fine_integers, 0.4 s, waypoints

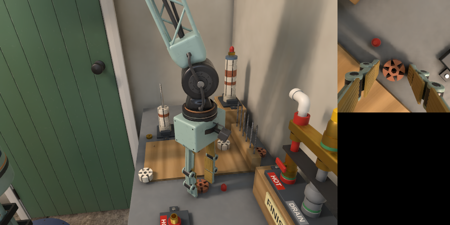R 817 -89 27, 0 0 -100, -79 -62 0, 64. Base. Camera 737 -580 534, 0 89 -46, 100 -5 -9
81680,-8919,2677,28196,-13736,-10,6447,0,0,0

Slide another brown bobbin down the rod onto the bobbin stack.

81681,-8922,2688,28244,-13759,99,4247,-3,6,1
